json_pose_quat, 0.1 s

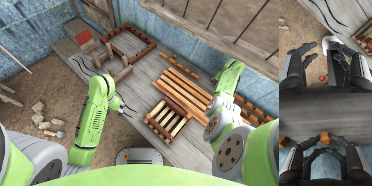R 586 -553 831, 23 -25 -94, 73 69 -1, 21, tips 19 -18 145, 18 19 146, -18 5 142, -18 -5 141. L 338 133 954, 0 0 -100, -9 -100 0, 46, tips 19 31 146, 18 -31 147, -18 -31 147, -18 31 146. Base. Head 0 62. Camera 98 -2 1607, 47 0 -88, 0 -100 0
{"right": {"position": [0.586, -0.553, 0.831], "rotation": [0.156, 0.388, 0.905, -0.072], "gripper": 0.021, "thumb": [0.019, -0.018, 0.145], "index": [0.018, 0.019, 0.146], "middle": [-0.018, 0.005, 0.142], "ring": [-0.018, -0.005, 0.141]}, "left": {"position": [0.338, 0.133, 0.954], "rotation": [0.001, -0.999, 0.045, 0.002], "gripper": 0.046, "thumb": [0.019, 0.031, 0.146], "index": [0.018, -0.031, 0.147], "middle": [-0.018, -0.031, 0.147], "ring": [-0.018, 0.031, 0.146]}, "base": [0.000, 0.000, 0.000], "head": [-0.001, 1.081]}

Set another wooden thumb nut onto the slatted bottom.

{"right": {"position": [0.580, -0.531, 0.857], "rotation": [0.132, 0.283, 0.947, -0.081], "gripper": 0.007, "thumb": [0.019, 0.007, 0.134], "index": [0.018, -0.018, 0.126], "middle": [-0.018, -0.016, 0.130], "ring": [-0.018, 0.016, 0.129]}, "left": {"rotation": [0.000, -0.999, 0.045, 0.001], "thumb": [0.019, 0.032, 0.146], "index": [0.018, -0.031, 0.146], "middle": [-0.018, -0.030, 0.147], "ring": [-0.018, 0.030, 0.146]}, "base": [0.000, 0.000, 0.001], "head": [-0.001, 1.080]}
